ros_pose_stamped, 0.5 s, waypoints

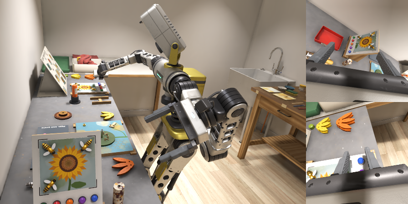R 391 -701 76, 10 -80 -59, -99 -12 0, 40. L 300 618 351, 85 -10 -51, 14 -90 41, 110. Base. Camera 467 1085 660, -27 -88 -39, -96 25 12
right_pose: {position: {x: 0.3909, y: -0.7005, z: 0.0757}, orientation: {x: 0.666, y: -0.592, z: 0.340, w: 0.301}}
right_gripper: {position: 0.0401}
left_pose: {position: {x: 0.3003, y: 0.6178, z: 0.3514}, orientation: {x: 0.853, y: 0.165, z: 0.472, w: 0.149}}
left_gripper: {position: 0.1100}
base: {forward: 0.0000, left: 0.0000, turn_left: 0.000}

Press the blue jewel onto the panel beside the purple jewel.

right_pose: {position: {x: 0.4176, y: -0.7453, z: 0.1672}, orientation: {x: 0.736, y: -0.498, z: 0.380, w: 0.257}}
right_gripper: {position: 0.0999}
left_pose: {position: {x: 0.3001, y: 0.6181, z: 0.3515}, orientation: {x: 0.853, y: 0.166, z: 0.472, w: 0.149}}
base: {forward: 0.0000, left: 0.0001, turn_left: 0.000}
